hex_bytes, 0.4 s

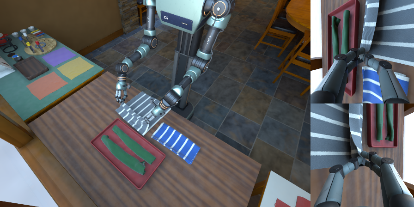R -240 854 689, -5 77 -64, -51 -57 -65, 0, tips 0 -4 142, 12 4 144, -12 7 144. L -48 853 529, -61 77 -20, 51 57 64, 0, tips 0 2 145, 12 -1 147, -12 -1 146. Base. Camera 1724, 0 78 62, 100 0 0

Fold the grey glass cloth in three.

8296FC7D57EF7FE7F9FFF80080080080080080080080080080B9077C280F801805FFF800800800800800800800800800800800800
